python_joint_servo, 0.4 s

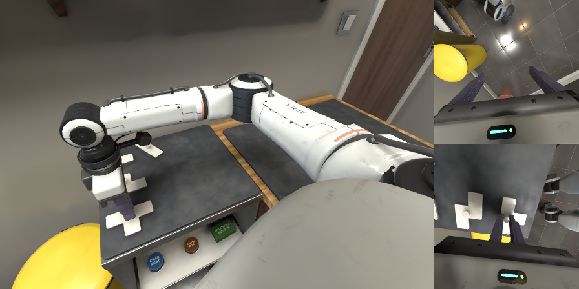R joints 83 30 -87 94 84 -90 -4, 476 -117 32, 0 1 -100, -93 37 0, 16. L joints 11 111 -11 123 -72 79 -110, 322 416 127, 0 0 -100, -68 73 0, 128. Torso joints 360. Base. Head -48 40. Camera 127 -63 479, 52 -57 -64, -74 -67 0
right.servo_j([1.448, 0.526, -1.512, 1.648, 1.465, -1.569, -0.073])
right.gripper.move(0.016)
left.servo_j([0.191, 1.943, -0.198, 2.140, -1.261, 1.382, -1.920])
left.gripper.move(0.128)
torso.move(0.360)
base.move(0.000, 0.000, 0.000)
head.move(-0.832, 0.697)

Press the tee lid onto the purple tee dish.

right.servo_j([1.544, 0.584, -1.474, 1.702, 1.559, -1.652, -0.035])
right.gripper.move(0.000)
left.servo_j([0.193, 1.944, -0.196, 2.140, -1.259, 1.384, -1.920])
torso.move(0.359)
head.move(-0.829, 0.697)
